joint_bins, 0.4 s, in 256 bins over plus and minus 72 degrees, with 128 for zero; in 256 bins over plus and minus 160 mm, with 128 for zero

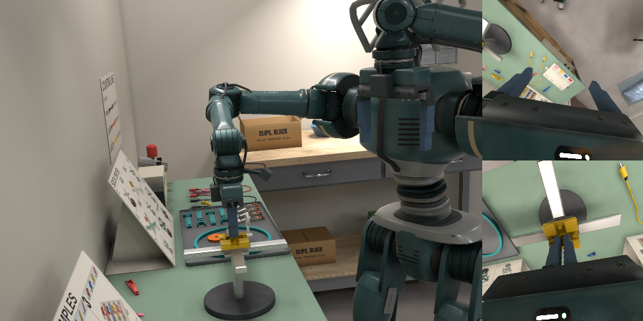R joints 99 37 -105 95 -84 80 -91, 488 -165 1022, 0 0 -100, 55 84 0, 6. L joints 131 46 -104 93 -61 105 -132, 433 238 1272, 0 0 -100, 0 100 0, 110. Torso joints 472. Base. Camera 1218 805 1476, -60 -76 -23, -77 63 -7

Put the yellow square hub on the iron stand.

126 128 127 128 126 126 129 1 128 128 128 128 128 128 128 255 128 128 128 128
